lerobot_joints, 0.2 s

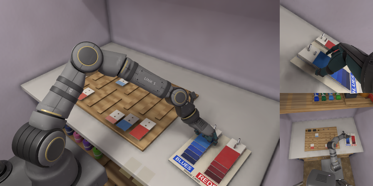R joints -17 52 -53 97 10 23 78, 506 -283 30, 26 -4 -96, -10 -99 1, 42, tips 13 2 105, 13 76 105, 6 37 56. Torso joints 514. Base. Camera -24 -442 651, 58 53 -62, 65 -76 -4
{"j1.pos": -16.5, "j2.pos": 52.2, "j3.pos": -52.7, "j4.pos": 97.1, "j5.pos": 10.5, "j6.pos": 23.3, "j7.pos": 77.6, "grip.pos": 52, "thumb_x.pos": 12.9, "thumb_y.pos": 1.9, "thumb_z.pos": 104.6, "index_x.pos": 12.6, "index_y.pos": 76.2, "index_z.pos": 105.5, "middle_x.pos": 5.5, "middle_y.pos": 36.9, "middle_z.pos": 55.5, "t1.pos": 514.1, "forward.pos": 0.0, "left.pos": 0.0, "turn_left.pos": 0.0}

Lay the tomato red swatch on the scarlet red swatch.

{"j1.pos": -16.5, "j2.pos": 52.1, "j3.pos": -52.7, "j4.pos": 97.1, "j5.pos": 10.4, "j6.pos": 23.3, "j7.pos": 77.6, "grip.pos": 54, "thumb_x.pos": 13.0, "thumb_y.pos": 0.7, "thumb_z.pos": 104.5, "index_x.pos": 12.7, "index_y.pos": 76.9, "index_z.pos": 105.4, "middle_x.pos": 5.5, "middle_y.pos": 37.1, "middle_z.pos": 60.4, "t1.pos": 514.1, "forward.pos": 0.0, "left.pos": 0.1, "turn_left.pos": 0.0}
